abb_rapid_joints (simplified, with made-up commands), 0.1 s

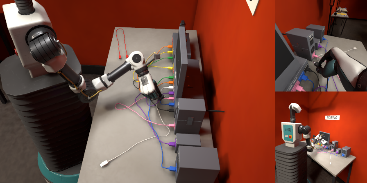R joints 18 -1 98 -50 -101 115, 464 -370 136, 49 -27 -83, -49 -87 0, 4, tips 16 33 125, 16 59 125, 7 45 63, -10 43 56, -21 42 51. Torso joints 366. Base. Camera -7 -1086 1089, 30 61 -73, 90 -44 0
MoveAbsJ [17.9,-0.5,98.3,-49.8,-100.8,114.7], v10, fine, tool0;
g_MoveTo 3.6;
Set_thumb [16.2,33.2,124.5];
Set_index [16.0,58.9,124.9];
Set_middle [6.9,44.8,63.3];
Set_ring [-9.8,43.0,56.2];
Set_little [-21.4,42.1,50.9];
Set_torso [366.2];
Set_base [0.0,0.0,0.0];

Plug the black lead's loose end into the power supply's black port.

MoveAbsJ [17.8,-0.2,98.3,-49.5,-100.8,114.8], v30, fine, tool0;
g_MoveTo 0.0;
Set_thumb [17.2,41.2,122.2];
Set_index [17.1,51.7,122.5];
Set_middle [6.8,45.6,62.5];
Set_ring [-10.3,42.6,55.9];
Set_little [-21.4,41.3,51.4];
Set_base [-0.8,-2.9,0.1];
